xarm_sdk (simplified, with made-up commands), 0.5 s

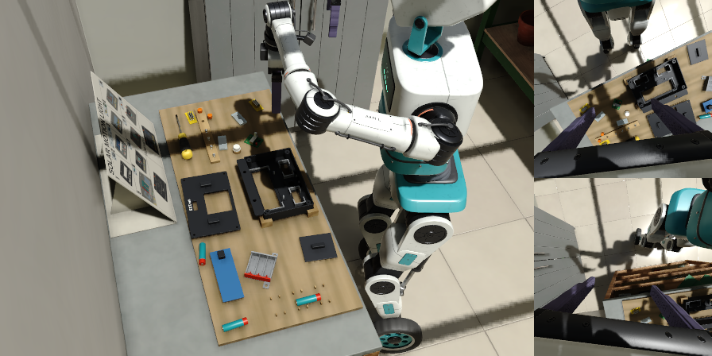R 272 -347 1141, 0 0 -100, 0 100 0, 128. L 439 -36 1118, 0 0 -100, 0 100 0, 128. Base. Camera 443 1290 2312, 1 -65 -76, -100 -2 0
right.set_servo_cartesian([271.9, -346.7, 1140.9, 180.0, 0.0, 180.0])
right.set_gripper_position(850)
left.set_servo_cartesian([439.2, -36.1, 1118.1, -180.0, 0.0, -179.9])
left.set_gripper_position(850)
base.move(0.0, 0.0, 0.0)

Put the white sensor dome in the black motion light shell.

right.set_servo_cartesian([271.7, -346.3, 1141.1, 180.0, 0.0, 180.0])
left.set_servo_cartesian([439.0, -36.0, 1118.2, -180.0, 0.0, -179.9])
base.move(15.0, 0.2, 3.5)
